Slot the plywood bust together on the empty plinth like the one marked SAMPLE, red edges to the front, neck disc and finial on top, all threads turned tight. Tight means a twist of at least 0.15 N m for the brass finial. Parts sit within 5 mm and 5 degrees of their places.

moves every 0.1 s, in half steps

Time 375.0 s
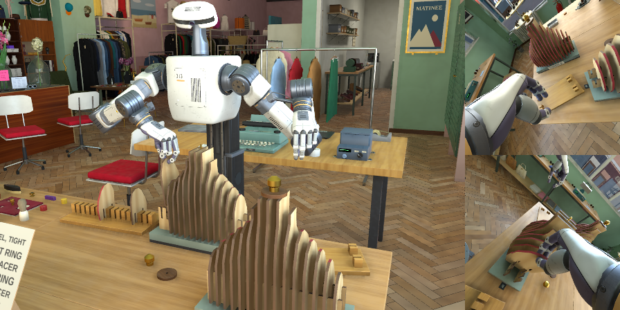C515 R444598579507600500595493468002t516540623i522558624m505557622r490540566l479539559e374574650 L550591566500600500508500600023t515472624i523434626m506434625r490460566l478461560e571599647

R502506499
R502510499
R500512500
R500512500
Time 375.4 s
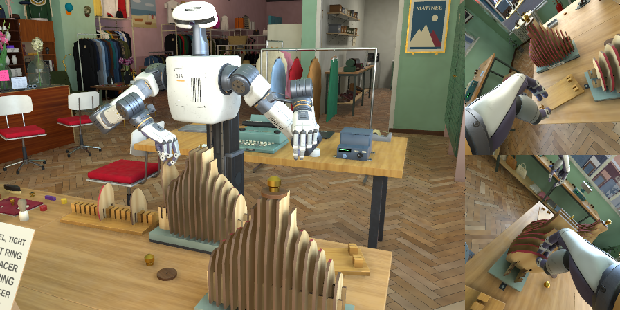C515 R444600579507600500595493468002t516540623i522558624m505557622r490540566l479539559e374575650 L550591566500600500508500600023t515472624i523434626m506434625r490460566l478461560e571599647

R500512500
R500512500
R500512500
R500512500
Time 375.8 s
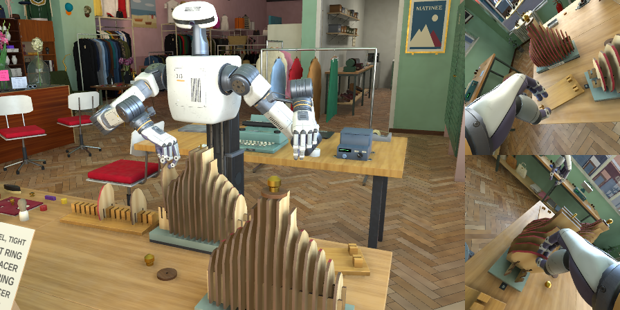C515 R444603579507600500595493468002t516540623i522558624m505557622r490540566l479539559e374576651 L550591566500600500508500600023t515472624i523434626m506434625r490460566l478461560e571599647

R498512501
R498512501
R498512501
R500512500
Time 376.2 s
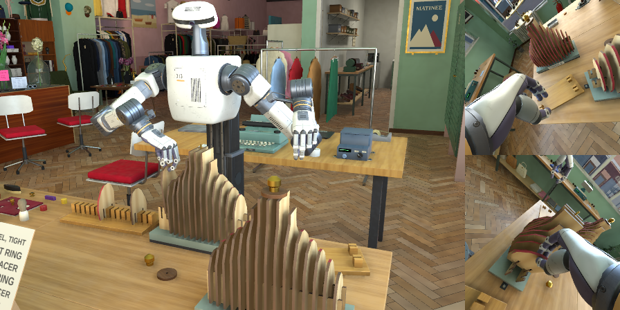C515 R444605579507600500595493468002t516540623i522558624m505557622r490540566l479539559e374577651 L550591566500600500508500600023t515472624i523434626m506434625r490460566l478461560e571599647

R500512500
R498512501
R498512501
R498512501
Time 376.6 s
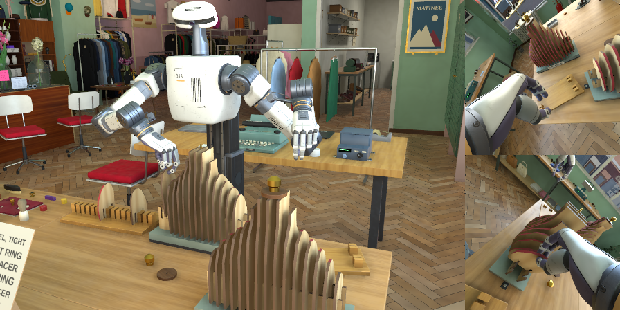C515 R443607579507600500595493468002t516540623i522558624m505557622r490540566l479539559e374578652 L550591566500600500508500600023t515472624i523434626m506434625r490460566l478461560e571599647

R500512500
R500512500
R500512500
R500512500
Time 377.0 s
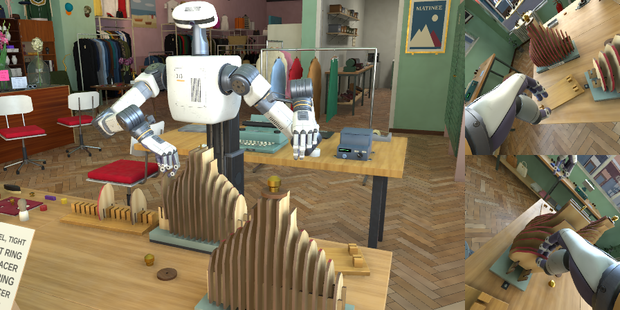C515 R443610579507600500595493468002t516540623i522558624m505557622r490540566l479539559e375579652 L550591566500600500508500600023t515472624i523434626m506434625r490460566l478461560e571599647

R500512500
R500512500
R500512500
R500510500
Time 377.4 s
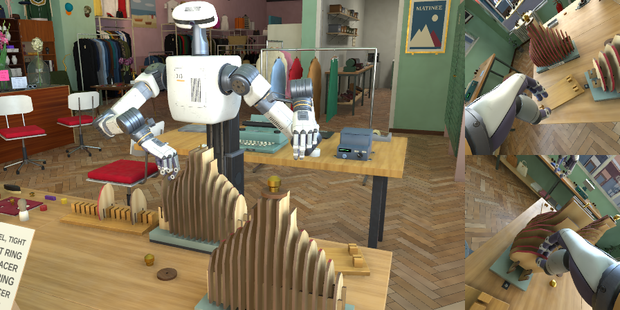C515 R443613579507600500595493468002t516540623i522558624m505557622r490540566l479539559e375581653 L550591566500600500508500600023t515472624i523434626m506434625r490460566l478461560e571599647

hold
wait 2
R501500502499500498500
R499500503498500492500
R496502501495500485500
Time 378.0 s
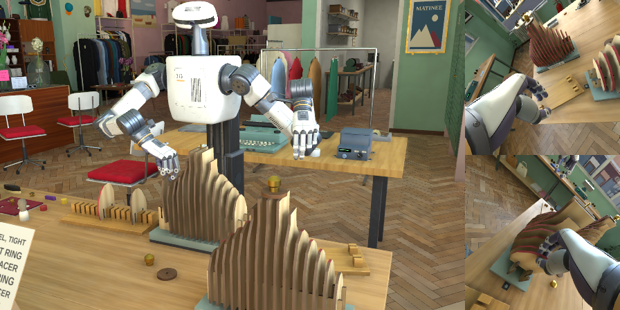C515 R443613580509600499594491468002t516540623i522558624m505557622r490540566l479539559e375582654 L550591566500600500508500600023t515472624i523434626m506434625r490460566l478461560e571599647

R496504499491502478500
R496508501489502472500
R496508501490500468500
R496508501489500466500
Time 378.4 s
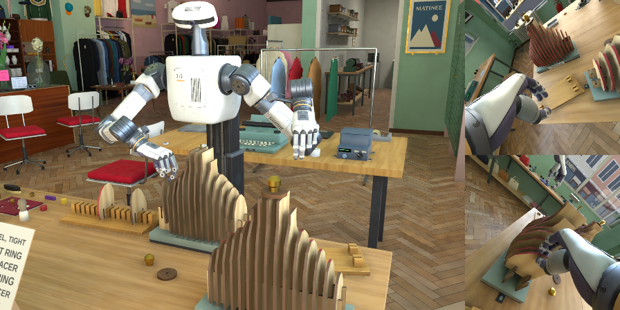C515 R443614580527596493591472469002t516540623i522558624m505557622r490540566l479539559e374589660 L550591566500600500508500600023t515472624i523434626m506434625r490460566l478461560e571599647

R496510501490500468500
R498510501489500472500
R498510501491500478500
R500512500495500485500
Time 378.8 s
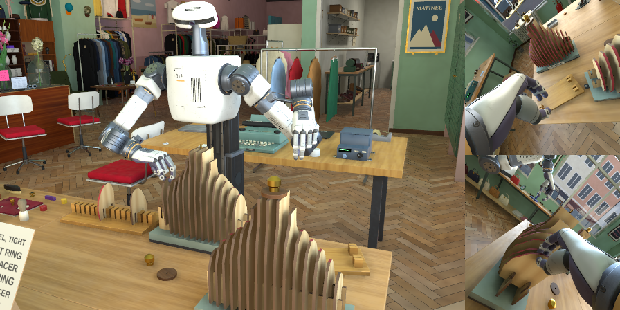C515 R443615579545588486584453472003t516540623i522559624m505558622r490540566l479539559e376596666 L550591566500600500508500600023t515472624i523434626m506434625r490460566l478461560e571599647

R500512500i500496499m500496498
R503512501499500498500
R502512499
R500514500
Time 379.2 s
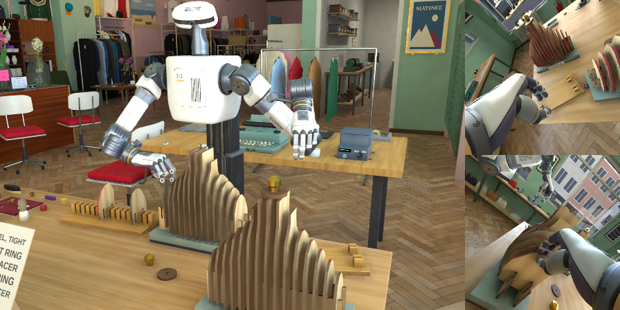C515 R443618579548587485582450472003t516541623i522559624m504558623r490540566l479539559e377598667 L550591566500600500508500600023t515472624i523434626m506434625r490460566l478461560e571599647

R500512500t500505498
R500514500m500497498
R500516500
R500518500e499500503
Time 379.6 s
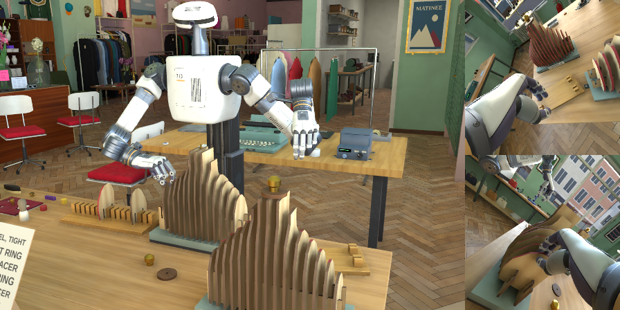C515 R443620579548586485582450472003t516541622i522560625m504559623r490540566l479539559e378599668 L550591566500600500508500600023t515472624i523434626m506434625r490460566l478461560e571599647

hold
R500498500
Rt500503499m500498499
Ri500496499
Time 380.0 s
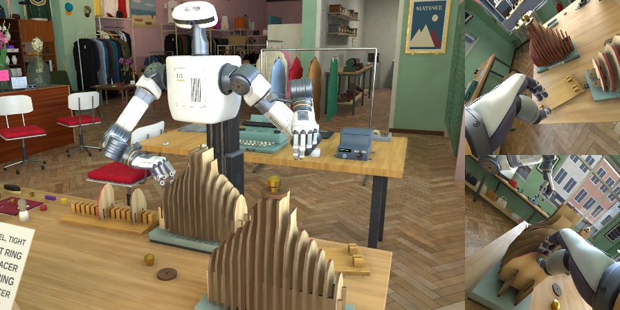C515 R443620579548586485582450472003t516541622i522560625m504559623r490540566l479539559e377598668 L550591566500600500508500600023t515472624i523434626m506434625r490460566l478461560e571599647

Rm500498499
Rt500504499
hold
Rt499491502i501499500m501501502
R500498500t498489502
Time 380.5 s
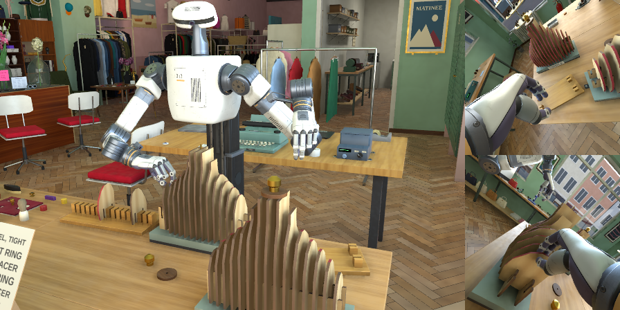C515 R443620579548587485582450472007t516538623i523561625m505559624r490540566l479539559e377598668 L550591566500600500508500600023t515472624i523434626m506434625r490460566l478461560e571599647

R498492501t498488502m502501502
R497482503t500496501i501498500m502501502
R497468503t500501500
R498454501m502501501
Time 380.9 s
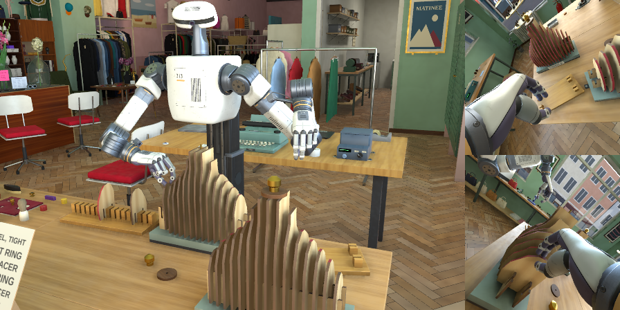C515 R443615580548587485582450472013t515532624i524559625m507560626r490540566l479539559e376597667 L550591566500600500508500600023t515472624i523434626m506434625r490460566l478461560e571599647

R500440500t500502500m501500500
R500428500501500502500i499501500m499500499
R502414499502500508500
R504402499505500515500
